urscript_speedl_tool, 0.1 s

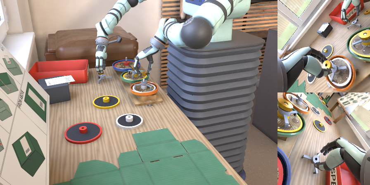R -186 469 1285, -1 100 0, -24 0 -97, 34, tips 13 16 105, 20 63 106, 6 63 105. L 13 412 1087, 0 100 0, 96 0 26, 22, tips 12 -21 104, 19 -56 105, 6 -55 105. Base. Camera 529, -1 42 91, 100 2 0

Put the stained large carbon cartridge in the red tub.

speedl(in_tool([0.065, -0.085, -0.172, 0.00, -0.02, -0.56]), a=5) # right
rq_move(145) # right
set_thumb([0.000, 0.000, 0.000]) # right
set_index([0.000, 0.000, 0.000]) # right
set_middle([0.000, 0.000, 0.000]) # right
speedl(in_tool([-0.067, -0.020, -0.017, -0.03, -0.02, 0.64]), a=5) # left
rq_move(232) # left
set_thumb([0.000, 0.000, 0.000]) # left
set_index([0.000, 0.000, 0.000]) # left
set_middle([0.000, 0.000, 0.000]) # left
set_base([0.000, 0.000, 0.00])
